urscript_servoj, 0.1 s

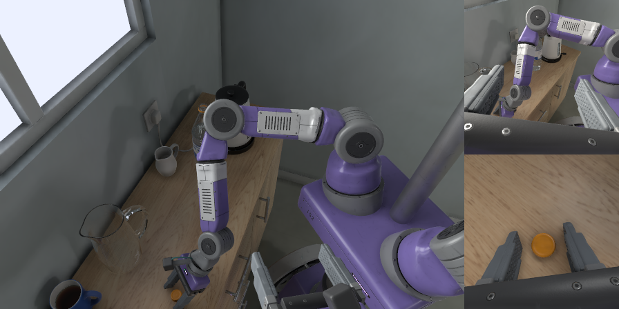R joints 26 69 27 106 33 -42 108, 556 -126 18, 61 5 -79, 9 -100 0, 56. L joints 9 14 3 99 47 90 57, 385 83 498, -19 -93 -31, -96 24 -13, 94. Torso joints 295. Camera 548 234 951, -28 -61 -74, -91 42 0
servoj([0.4589, 1.2094, 0.4651, 1.8469, 0.5753, -0.7263, 1.8882]) # right
rq_move(104) # right
servoj([0.1490, 0.2378, 0.0459, 1.7290, 0.8289, 1.5754, 1.0022]) # left
rq_move(0) # left
set_torso([0.295])

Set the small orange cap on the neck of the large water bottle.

servoj([0.4610, 1.2111, 0.4644, 1.8446, 0.5734, -0.7236, 1.8875]) # right
rq_move(204) # right
servoj([0.1478, 0.2383, 0.0465, 1.7287, 0.8290, 1.5739, 1.0036]) # left
